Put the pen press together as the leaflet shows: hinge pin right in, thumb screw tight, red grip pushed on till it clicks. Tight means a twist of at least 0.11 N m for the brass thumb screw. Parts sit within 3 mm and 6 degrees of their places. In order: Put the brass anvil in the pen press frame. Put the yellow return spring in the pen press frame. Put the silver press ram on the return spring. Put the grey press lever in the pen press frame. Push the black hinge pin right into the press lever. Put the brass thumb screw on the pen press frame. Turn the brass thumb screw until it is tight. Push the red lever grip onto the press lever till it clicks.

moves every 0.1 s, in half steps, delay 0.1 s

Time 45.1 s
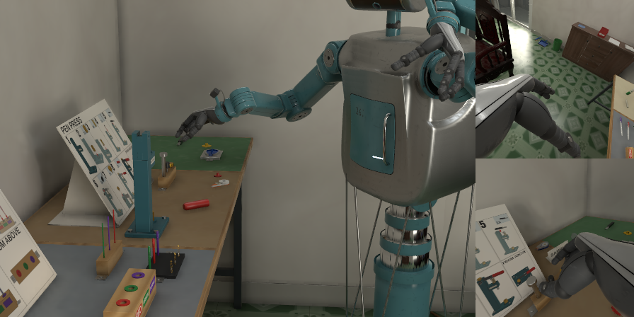C515 R458619769430564468458500591026t515518624i515575625m507544574e550603814 L588548583428562468440467573096t515512623i521394624m504394625e664540588

R471518487
R458526480501502501500
R454532476e471520460
R460536479
R470536486
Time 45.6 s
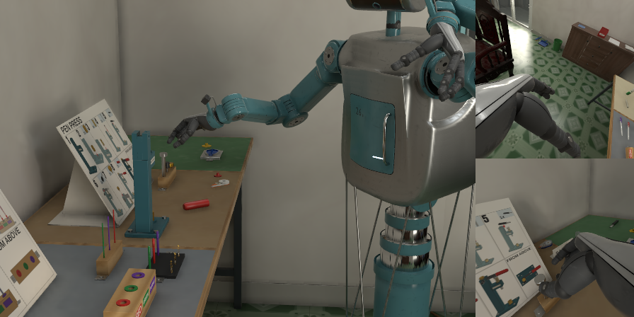C515 R451624765430564469459500591026t515518624i515575625m507544574e545607808 L588548583428562468439467573096t515512623i521394624m504394625e664540588

R480532492
R487524493
R493514496
hold
hold
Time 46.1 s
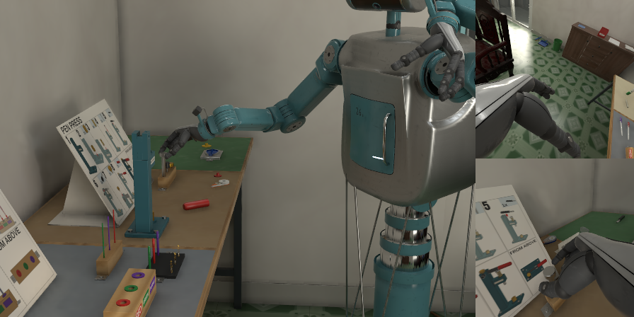C515 R445631763430564469459500591026t515518624i515575625m507544574e543610803 L588548583428562468439467573096t515512623i521394624m504394625e664540588

hold
Rt500505500i500495500
hold
Rt500505500i500495500
Rt500504500i500494500
Rt500504500
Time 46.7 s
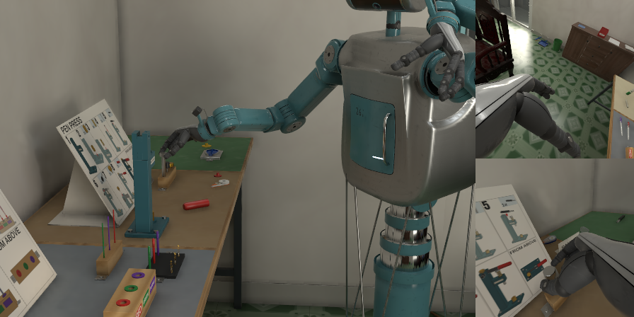C515 R445631763430564469459500591019t515523624i515570626m507544574e543610803 L588548583428562468440467573096t515512623i521394624m504394625e664540588

Rt500504500i500494500
Rt500504500i500494500
Rt500504500i501494500
Rt500501500i500498500
Rt500506499i501493498
Rt501513496i502487495m500500497
